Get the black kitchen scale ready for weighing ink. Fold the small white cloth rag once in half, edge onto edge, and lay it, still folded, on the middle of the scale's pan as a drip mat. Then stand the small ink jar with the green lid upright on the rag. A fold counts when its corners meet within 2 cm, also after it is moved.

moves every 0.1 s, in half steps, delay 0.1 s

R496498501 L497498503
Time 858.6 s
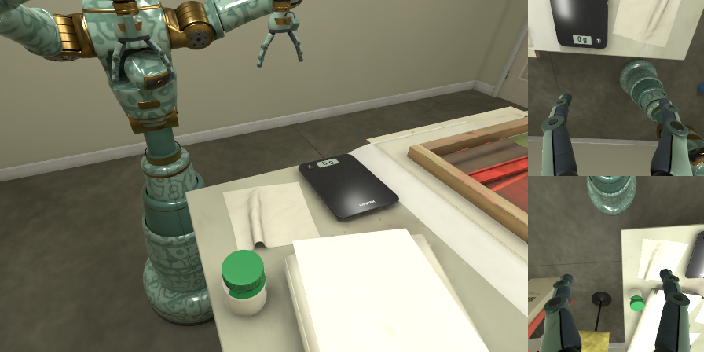C537 R443544386500600500594500534083t500451596i500549597e380512385 L508548418500600500406500466083t500550596i500451597e515520479

R497504503e506518494 L496504501e503512494
R499516501e512550486 L497516500e507540487
R497534500e513576482 L497532500e510564485
R497546500e513586482 L499544501e509572486
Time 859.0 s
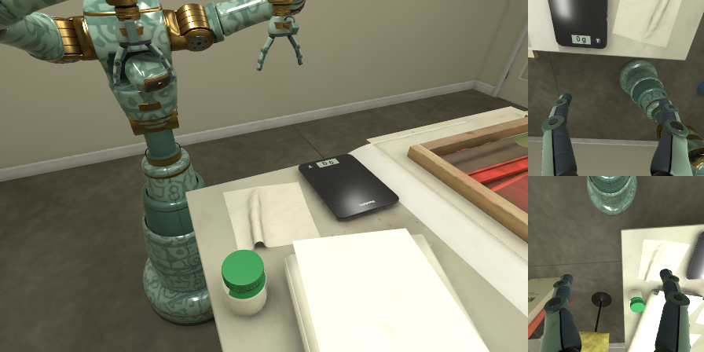C537 R443545386500600500594500534083t500450596i500549597e381516383 L507550418500600500406500466083t500550596i500451597e516524479

R496550501e513584485 L499550501e507570487
R497544503e512572489 L497544503e506562489
R497536503e511560492 L496534501e503554489
R497536503e510560493 L496536501e505554487
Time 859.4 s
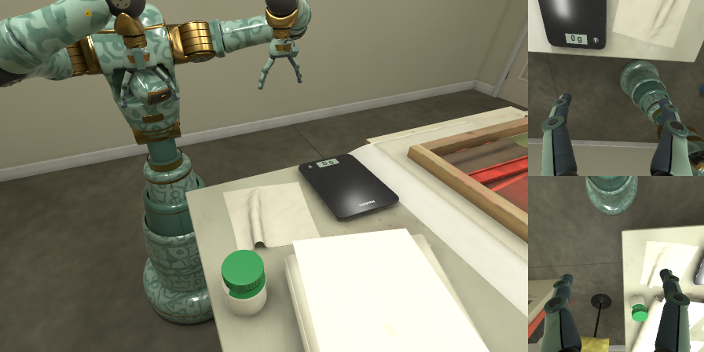C537 R443557386500600500594500534083t500450596i500549597e383534380 L508562418500600500406500466083t500550596i500451597e518540477

R496538501e511562492 L496538501e505556487
R496534501e510556493 L497534503e503552489
R497528503e511550495 L497526503e503548489
R497514503e511534497 L497512503e502532490
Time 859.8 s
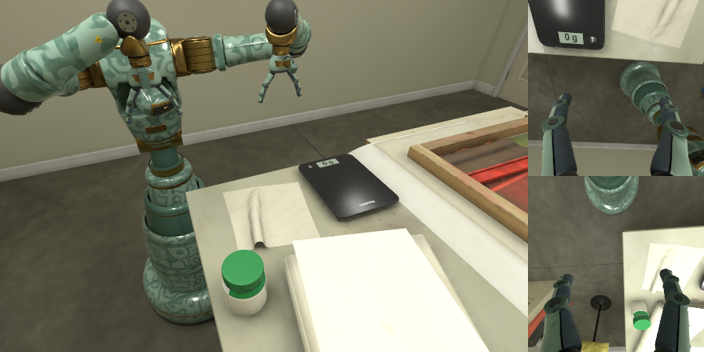C537 R443565386500600500594500534083t500450596i500549597e385547378 L508570418500600500406500466083t500550596i500451597e518551475

hold
hold
hold
hold
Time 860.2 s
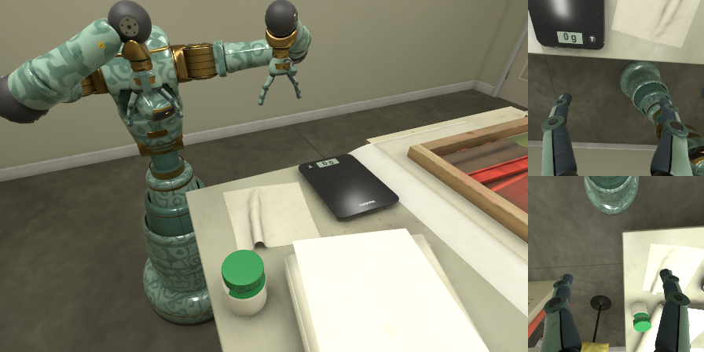C537 R443566386500600500594500534083t500450596i500549597e387551378 L508571419500600500406500466083t500550596i500451597e519555474

R499502501500502500500t500501500i500499500 L497502500500502500500t500499500i500501500
R506510497503512497500t500509500i500488500e497498500 L500508492499512501500t500490500i500512500
R514518492504522496500t500512500e499490501 L503516480496524501500t500488500
R520524489507528496500t500511500i500489500e501494501 L506522475496532501500t500489500i500511500
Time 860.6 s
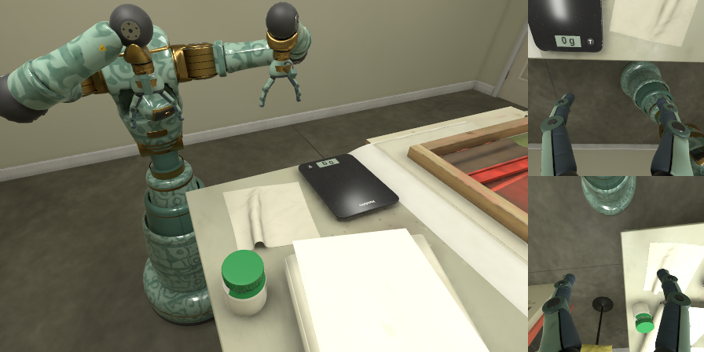C537 R444568385501600502596498528076t500455597i500543598e386550378 L508572417499600499404499472077t500544597i500457597e519556474

R521528488507532496500t500509499i500490499e504496502 L506524472496536501500t500492499i500510499
R521530488507534496500t500507500i500489500e504496502 L506524469496538501500t500493500i500511500
R521530488509536495500t500506500i500489500e507496502 L508526470496538501500i500511500
R523530489509534495500t500505500i500488500e510502502 L508526470496538501500t500495500i500512500
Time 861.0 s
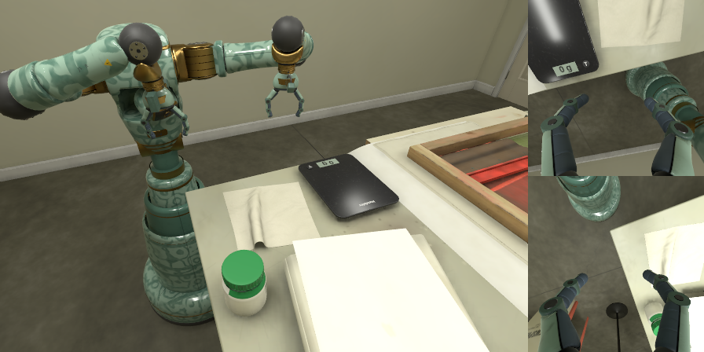C537 R449574382505600507600495504052t500467596i500530597e387549378 L510578410497600497400497499053t500533596i500469597e519557471

R524528488507534496500t500506500i500489500 L508526470494538503500t500494500i500512500
R523528486507534496500t500507500i500495500 L508524470496536504500t500493500i500505500
R521530488509534495500t500507500i500495500 L506524472497536503500t500492500i500505500
R521530488509534495500t500509500 L505524470496538501500t500492500
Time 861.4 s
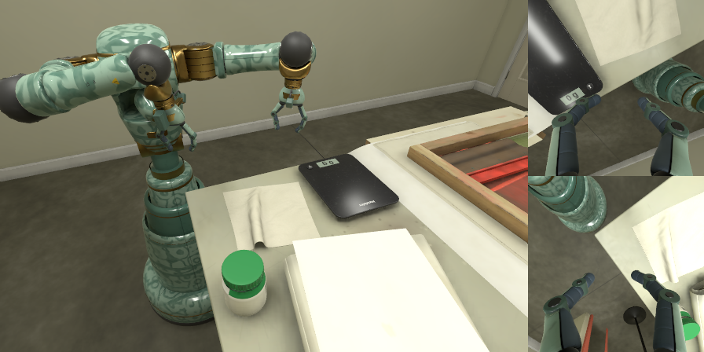C537 R455581379510599511597492478035t500474597i500520597e389551378 L512584403494600495404495527036t500526597i500480597e519558467

R523528489507534496500t500509498i500485495 L506524469494538503500t500496499i500510498
R523528489507534496500t500504500i500498500 L508526470494538503500t500484495i500526489
R521530488509534495500t500511497i500485495 L508526470496538501500t500494499i500508498
R521528488509534495500t500500501i500506502 L506526472496536501500t500499501i500494502
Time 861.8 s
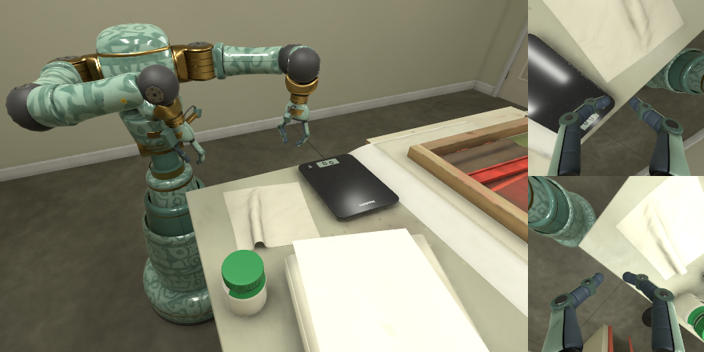C537 R461587376517598513588492453019t500482596i500512595e391555378 L514590397490599494416495554009t500515594i500495593e518560462

R523528489507534496500 L505524470496536501500
R523528489507536496500 L506524469494538503500i500489503
R523530489507536496500 L508524470494538503500
R521530488507534496500 L506524472497538503500
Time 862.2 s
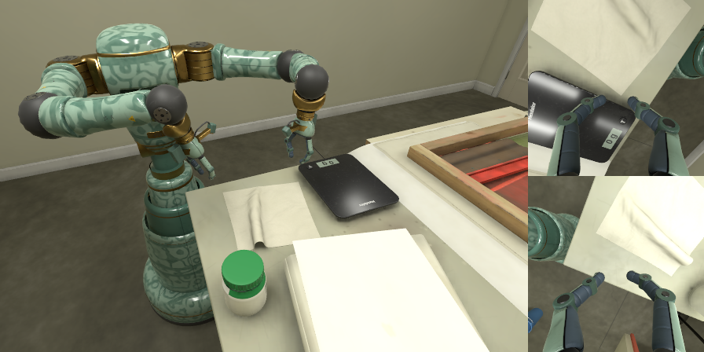C537 R467594374523596514572493431022t500483596i500516597e394559379 L516595390486599494434496575022t500517596i500484597e517562456

R521528488509534495500 L508524470496538501500
R523528489509534495500 L506526469496536501500
R523528489507534496500 L505526470496536501500
R523528489507534496500 L506524472494538503500
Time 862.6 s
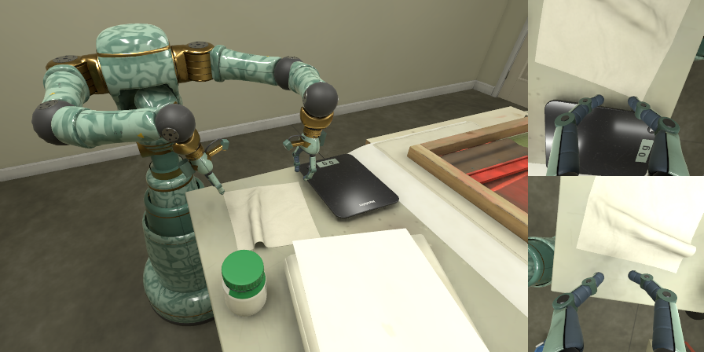C537 R472600371529595513554495416023t500483597i500517597e398564380 L518601384483598495454497589024t500517596i500483597e515565448

R523528489507532496500 L506524472494538503500
R519524490507528496500 L506520475496532501500
R513520493504524496500 L503516480499526501500
R506510497503514497500 L499508490499516501500
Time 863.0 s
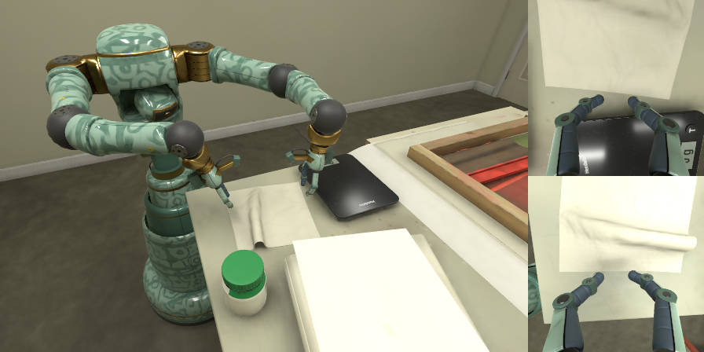C537 R478607368535593511530500405023t500483597i500517597e401568382 L521607376480598497482500598024t500517596i500483597e511567440

hold
hold
hold
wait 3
R494496503 L493496504
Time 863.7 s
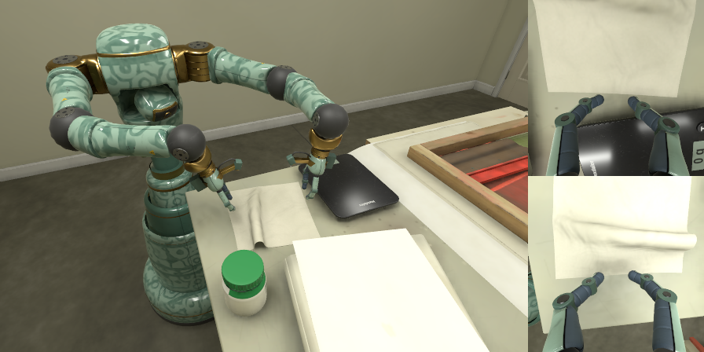C537 R478607367536593510526500404023t500483597i500517597e402569382 L521608376479598497487500599024t500517596i500483597e510567437

hold
hold
hold
R501516504 L493514501e496500493
R507534507 L489532500
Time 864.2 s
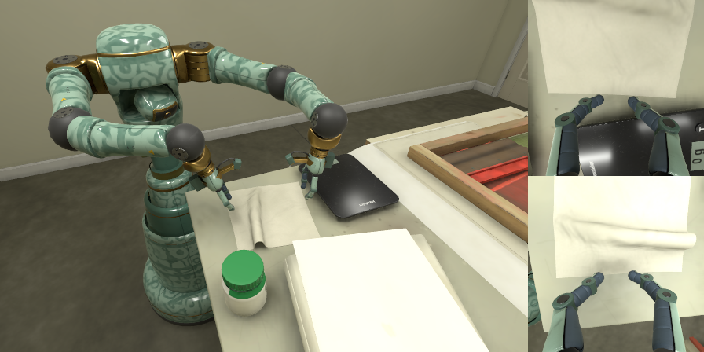C537 R478607367536593510526500404023t500483597i500517597e402568382 L520607376479598497487500599024t500517596i500483597e510567438

R511542506 L487542498
R510544504 L487546498500498500500
R504538504 L490538498
R497526503 L493524501
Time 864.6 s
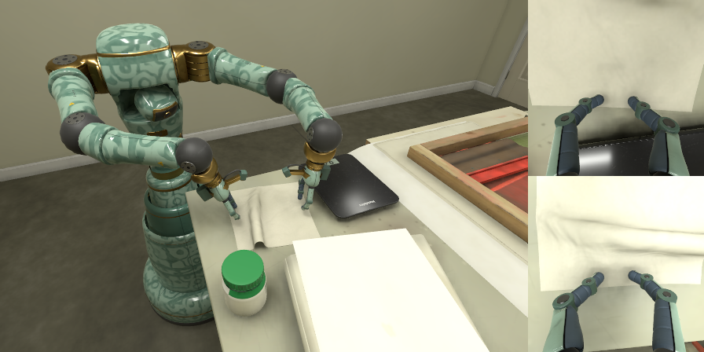C537 R481616368536593510526500404023t500483597i500517597e405573385 L518616375479598497486500599024t500517596i500483597e509570437

R494514503500504500500 L498512504
R492512500499510501500 L501512501501498499500
R490512498500514503500 L504512502501496499500
R490512498501514501500t500498501i500499501 L506512503500494500500t500501501
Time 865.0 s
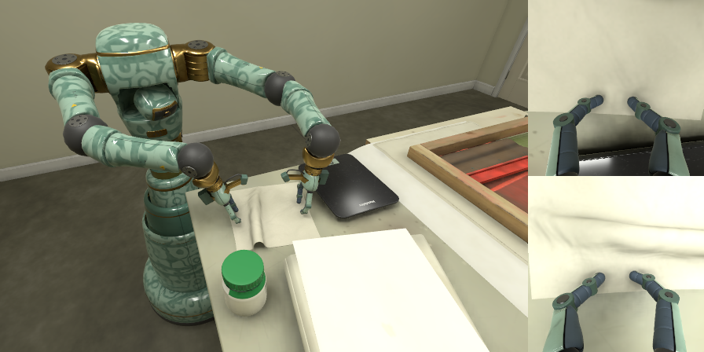C537 R481618369538592509524500403023t500484596i500518596e405574385 L518618375479598496486501599023t500517596i500483596e508571437

Lt500497500i500505500
Rt500497501 Lt500492498i500512497
Lt500488496i500517494
Rt500497501 Lt500489497i500514495
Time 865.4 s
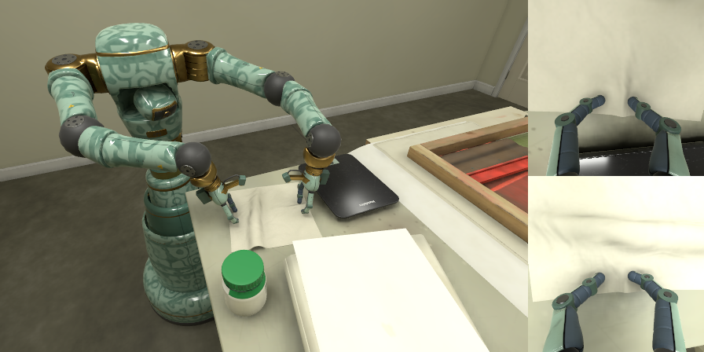C537 R480618368538592507517500402022t500484596i500517596e404575384 L518618375479598496482500598020t500516595i500486596e508572437

Lt500494500i500505499
R496510501t500503501i500496501 L499502501t500495501i500504500
R496506501 L499498501t500492499i500508497
R496504501t500504501 L499496501t500492498i500510496
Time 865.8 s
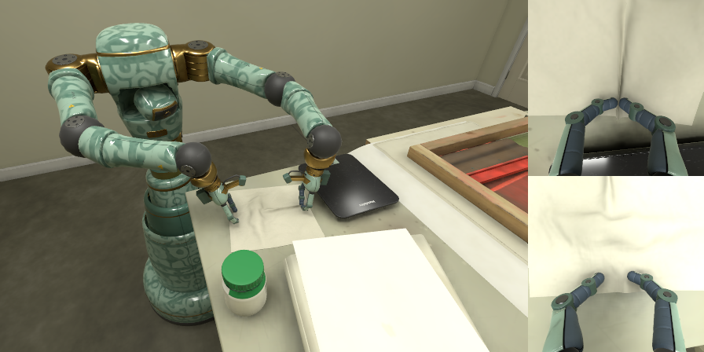C537 R480618368538592507517500402022t500483596i500516596e404575384 L519619375480598496483500598000t500508593i500497593e509572437

R496504501t500505500i500495500 Lt500491496i500511494
Rt500506500i500495500 Lt500490496i500512494
Rt500507499i500494500 L497498503
Ri500495500
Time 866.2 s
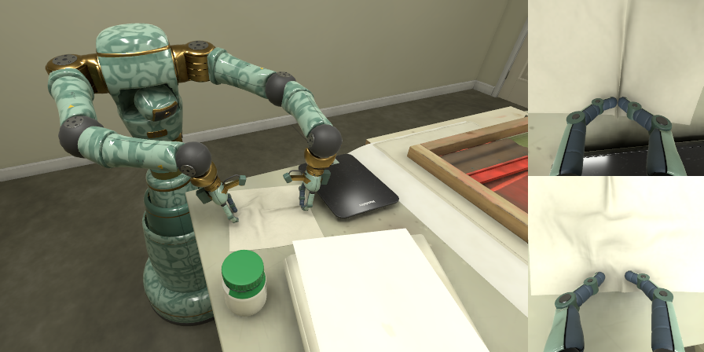C537 R480618368538592507517500402019t500484597i500514597e403574384 L519618375480598496483500598000t500507594i500496594e509572437

Rt500507499i500495500 Li500513493
Rt500506500i500494500
Rt500506500
Rt500506500i500494500
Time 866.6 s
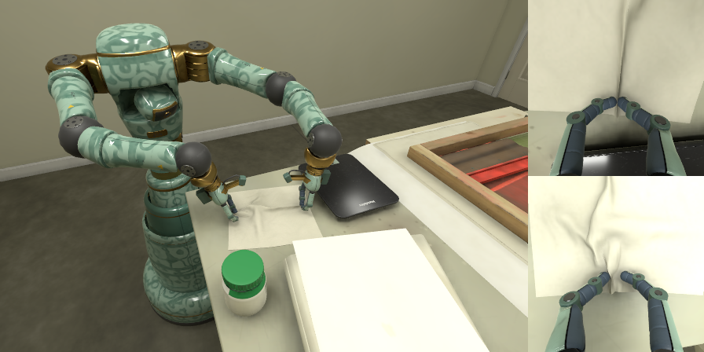C537 R480618368538592507517500402009t500489597i500509597e403574384 L519618375480598496483500598000t500506594i500496594e509571437

Rt500506500i500494500 Lt500494498i500508497
Rt500507499i500494499 Lt500497499i500504499
R496506498t500507499i500494499
Rt500508499i500494499 Lt500495498i500507497
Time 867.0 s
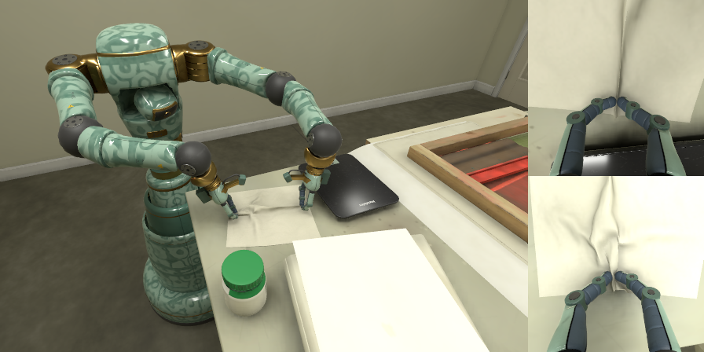C537 R480618369538592507518501402001t500492597i500504597e403574384 L519618375480598496483500598000t500506595i500496594e509571437

Lt500494497i500509496
Lt500493497
Rt500510495i500488494 Lt500495498i500507497
Rt500516492i500481489 Lt500496499i500506498
Rt500520488i500475483 Lt500494497i500509496
Rt500520489i500476484 Lt500492497i500511495
Lt500491496i500513494
Lt500490495i500514492
Lt500489494i500515491
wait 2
Lt500490495i500514492
Lt500498498i500505497
Lt500507501i500493501
Lt500511501i500487502
Lt500513502i500485503
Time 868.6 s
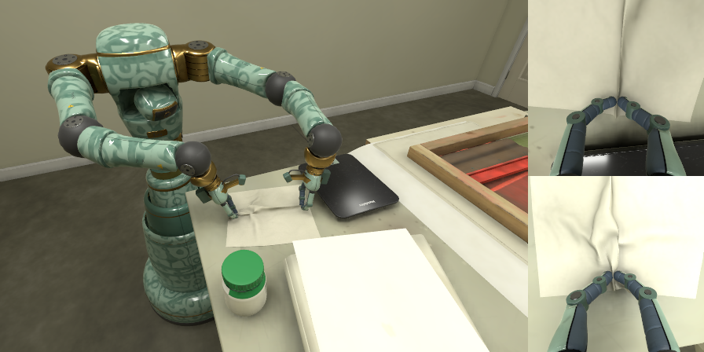C537 R480618368538592507518501402000t500492598i500502598e403574384 L519618375480598496483500598001t500507595i500495594e509572437

Lt500512502
Lt500510501i500491501
Lt500508501i500492501
Li500492501
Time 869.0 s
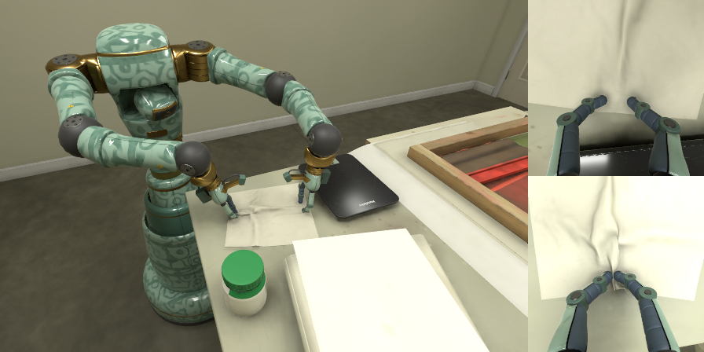C537 R480618368538592507517501402000t500492598i500502598e403574384 L519618375480598496483500598021t500517596i500486596e509571437

Lt500504501i500496501
Lt500495500i500508499
Lt500489497i500516495
L497496500t500486495i500519492
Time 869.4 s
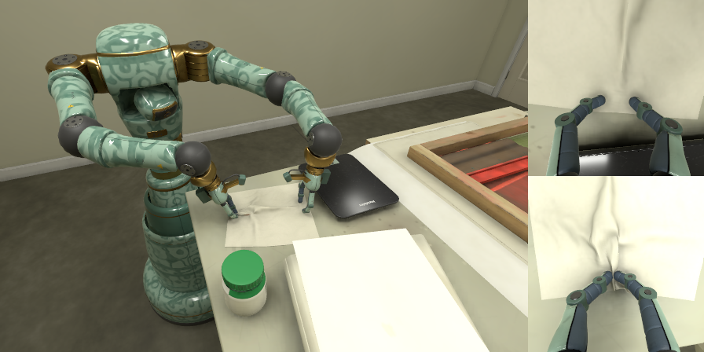C537 R480618368538592507517501402000t500492598i500502598e403574384 L519618375480598496483500598020t500517596i500486596e509571437

L499486499t500490497i500513495
L499476496t500508503i500487504
L499476493
L499482493
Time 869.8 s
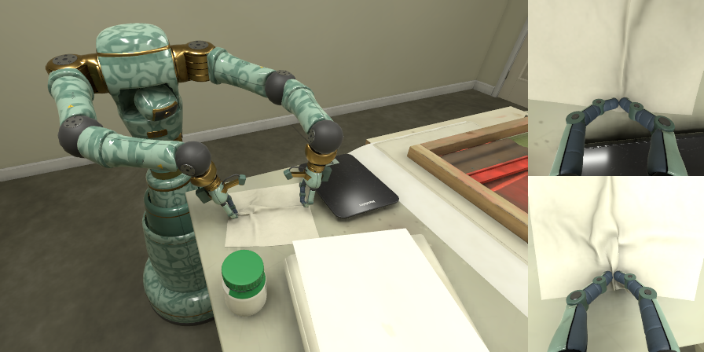C537 R480618368538592507518501402000t500492598i500502598e403574384 L519616375480598496483500598000t500509593i500498592e509570437

L497490497
hold
hold
L496508501
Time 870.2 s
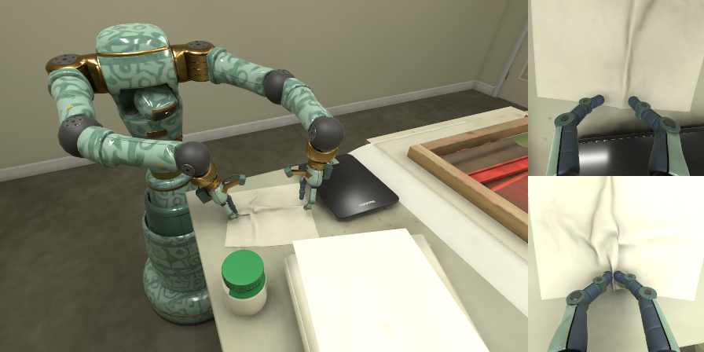C537 R480618368538592507518501402000t500492598i500502598e403574384 L519614373480598496483500598024t500518596i500483596e508569435

L497518500
L497522500
L496518501
L496510501
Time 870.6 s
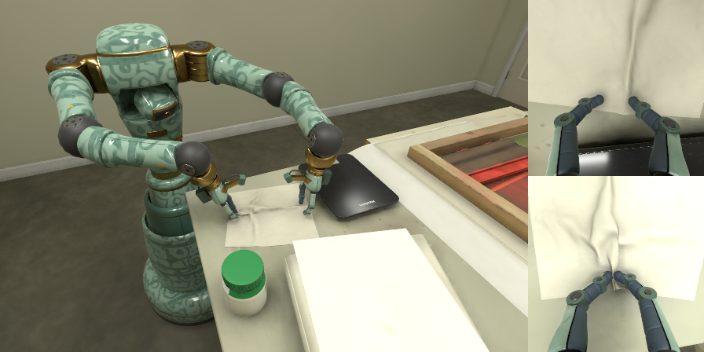C537 R480618368538592507518501402000t500492598i500502598e403574384 L519617373480598496483500598024t500518596i500483596e507571435

hold
hold
Lt500495500i500504500
hold
hold
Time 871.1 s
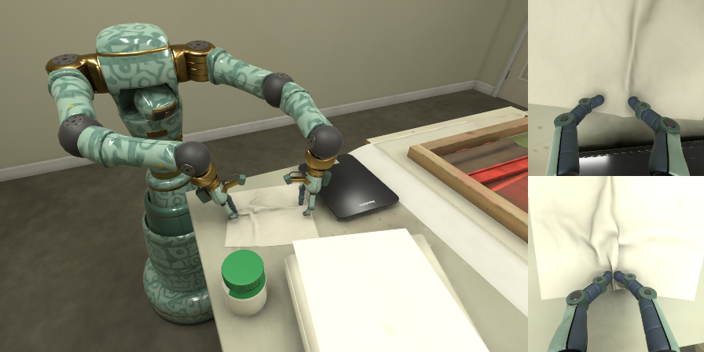C537 R480618368538592507517501402000t500492598i500502598e403574384 L519618373480598496483500598022t500517596i500484596e507572435

Lt500495500i500504500
Lt500495500i500504500
hold
Lt500495500i500504500
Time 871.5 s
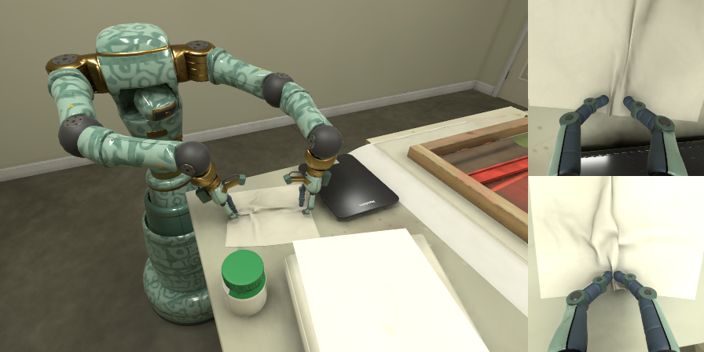C537 R480618368538592507517501402000t500492598i500502598e403574384 L519618373480598496483500598013t500512596i500488596e507572435

Lt500495500i500504500
hold
Lt500495500i500504500
Lt500496500i500504500
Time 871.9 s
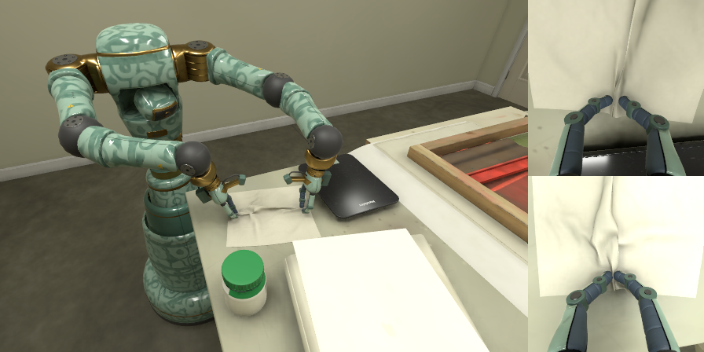C537 R480618368538592507517501402000t500492598i500502598e403574384 L519618373480598496483500598005t500508596i500492596e507572435

Lt500496500
Lt500496500i500504500
Lt500495500i500505500
Lt500495500
Lt500499499i500506499
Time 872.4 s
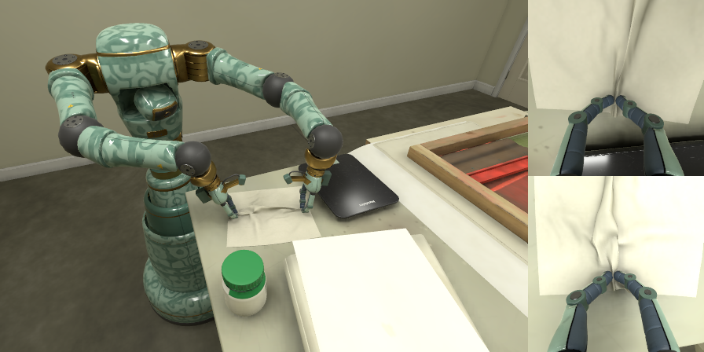C537 R480618368538592507517501402000t500492598i500502598e403574384 L519618373480598496483500598000t500505597i500494597e507571435

Lt500494497i500508496
Lt500488494i500516492
Lt500483491i500522487
Li500522487
Li500523486
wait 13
R496494498 L499492501
R496482498 L499478501
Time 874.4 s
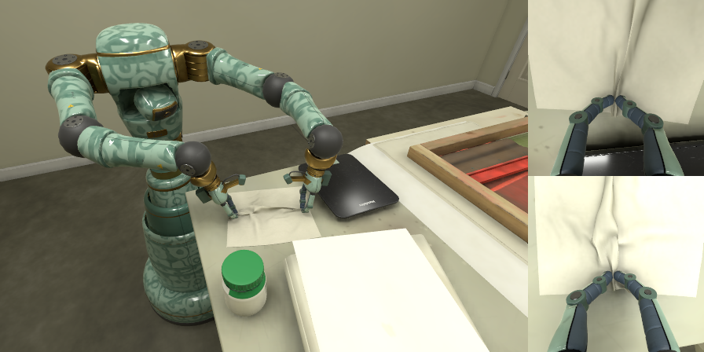C537 R480618368538592507517501402000t500492598i500502598e403574384 L519618373480598496483500598000t500505597i500494597e507571435

R496464501 L497462503t500485492i500520489
R494454506t500516492i500482489 L497454506t500490495i500514493
R494460506t500512495i500486493 L498462504t500491496i500512494
R496472501e503480500 L497472503
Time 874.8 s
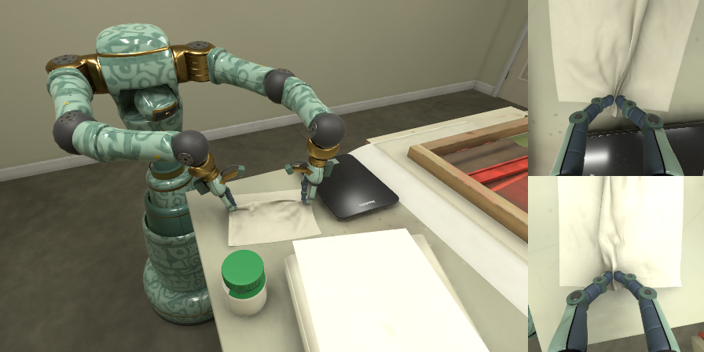C537 R479610368537593507517500402000t500492598i500502598e402571383 L520610373480598496483500598000t500505597i500494597e508569435

R496484501 L497486503
hold
hold
hold
hold
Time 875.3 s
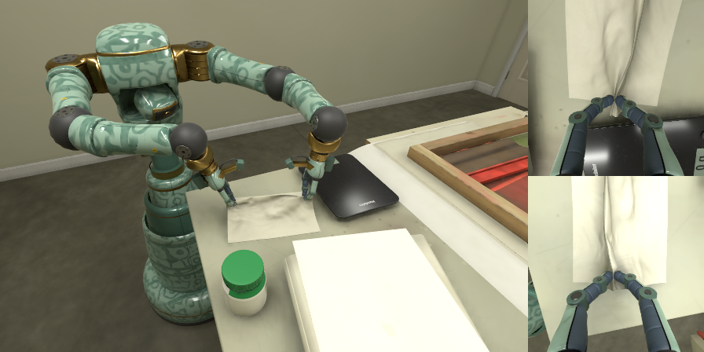C537 R479608368537593507517500402000t500492598i500503598e402568383 L520608373480598496483500598000t500505597i500494597e508567435

hold
R497482503499500501500 L496480501501500499500
R499462501 L496460501
R497442503500500503500 L496440504500500497500
R497430506500500503500 L496430507500500494500
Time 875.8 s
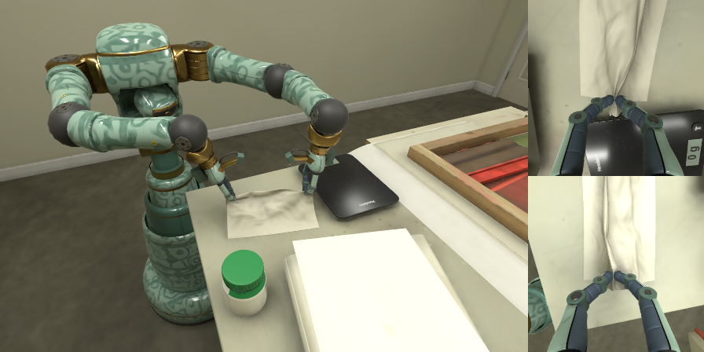C537 R479602368536593506517500402000t500492598i500503598e402566383 L520603373480598497483500598000t500505597i500494597e508565435

R501430516 L500428520500500494500
R506438533500498500500 L503436538502498496500e515470527
R513466557500496497500 L511460567503496494500e530480557
R520492575502494496500 L516484589502494493500
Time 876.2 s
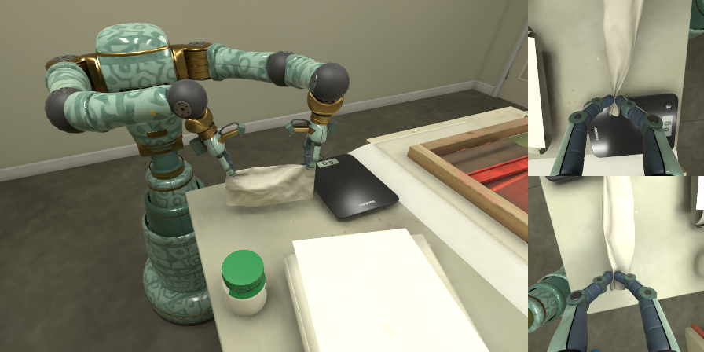C537 R481589373535593507518500402000t500492598i500503598e404559383 L521588379484599497482500598000t500505597i500494597e510559439

R524504583500494494500e517502509 L519494598502494493500
R524506583502494493500e514502509 L518496597502494493500
R520506578502494493500 L515498591500494494500
R517506570503496494500 L515498582502494496500
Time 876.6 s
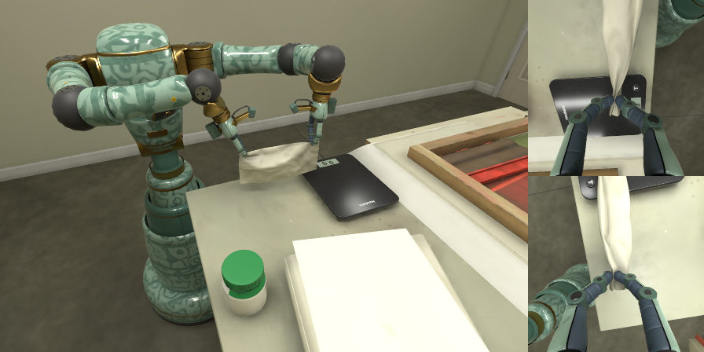C537 R487590391539592509523500403000t500492598i500503598e406559385 L525588399490599498477500597000t500505597i500494597e518559459

R516504563502496496500 L514496572502496496500
R514506553500496494500 L513498563502496496500
R521512530499496493500 L518506539502496496500
R525520501496496493500 L524516508502496496500
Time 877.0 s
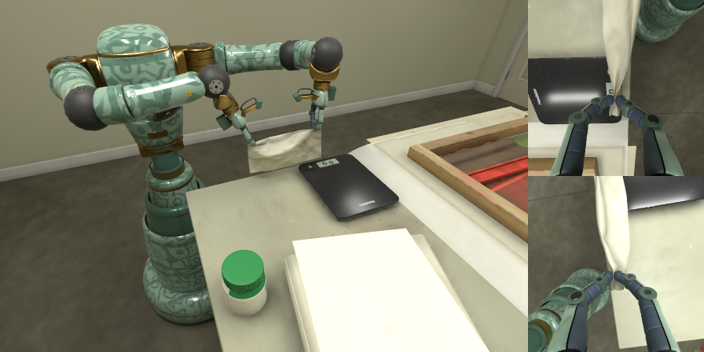C537 R491591403542590511526500403000t500492598i500503598e410560387 L529588414493600498474500596000t500505597i500494597e519560474

R526526469493498493500 L525522471
R522528445490500493500 L522524445
R520528437490498493500 L520528437
R518530438489498491500 L520532440
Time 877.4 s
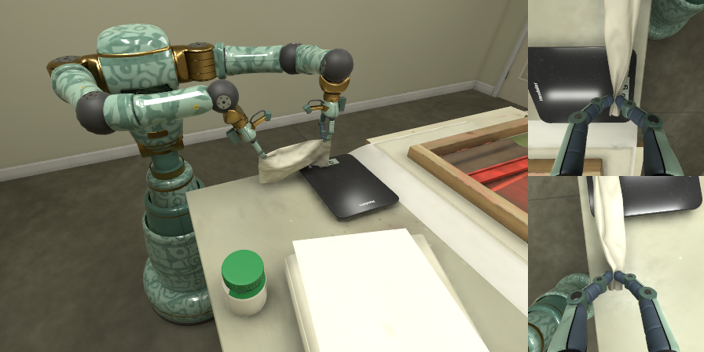C537 R496597397546588507527494404000t500492598i500503598e413564389 L534592408494600499472500596000t500505597i500494597e519561469

R517536445487500490500 L518536444
R515540449485500487500 L517540448
R512542455485498484500 L514540454e480506439
R511540462485498484500 L512540461
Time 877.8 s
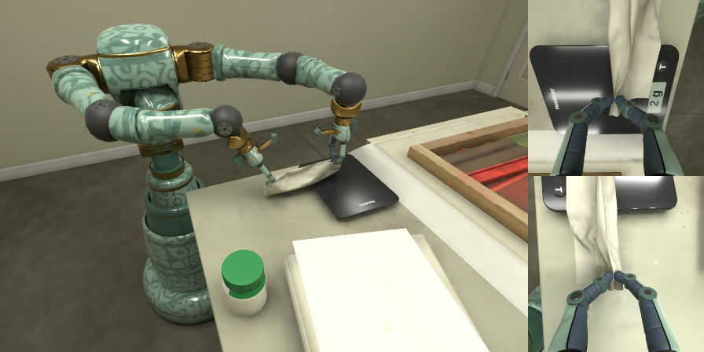C537 R502606382554584499527481405000t500492598i500503598e415569391 L540602394494600499472500596000t500505597i500494597e517563454

R508536468486498486500 L508536468
R505534473488498487500 L508534473
R505528479489498488500i500486493 L506528477
R503522483490498493500 L503520483
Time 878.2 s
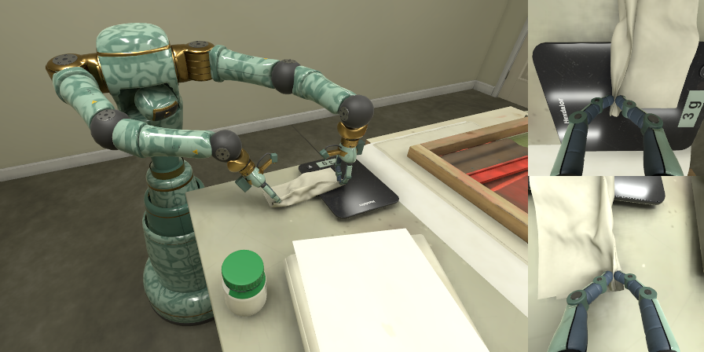C537 R504614375563578492526469408000t500492598i500503598e415574392 L543610387494600499472500596000t500505597i500494597e513565443

R499510493 L499510493
R497502500499500499500
hold
hold
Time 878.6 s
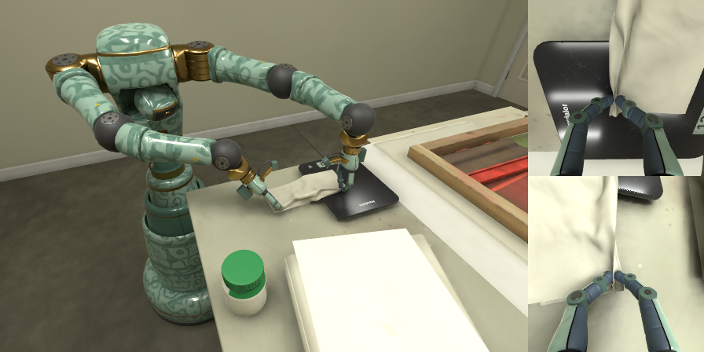C537 R505617373564576489525466410000t500492598i500503598e416577393 L543612385494600498472500596000t500504597i500494597e510567438

hold
hold
R499496496
R500496489
R499498487
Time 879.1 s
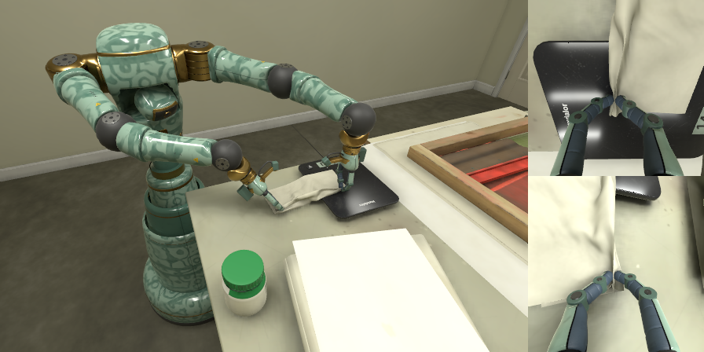C537 R505616372564576489525466410000t500492598i500503598e416577394 L543612385494600498472500596000t500504597i500494597e510567438

R499498490
R497498494
hold
hold
